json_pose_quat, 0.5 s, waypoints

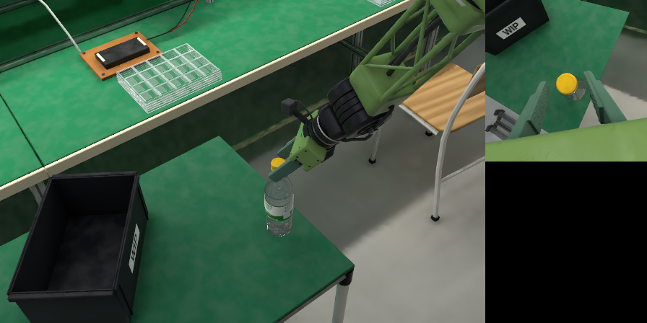R 827 -40 987, 57 24 -79, 39 -92 0, 56. Base. Camera 372 537 1734, 49 -51 -70, -76 -65 -6
{"arm": {"position": [0.827, -0.040, 0.987], "rotation": [0.064, -0.927, -0.186, -0.320], "gripper": 0.056}, "base": [0.000, 0.000, 0.000]}

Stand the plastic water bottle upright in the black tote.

{"arm": {"position": [0.836, -0.036, 0.973], "rotation": [0.065, -0.925, -0.192, -0.322], "gripper": 0.050}}
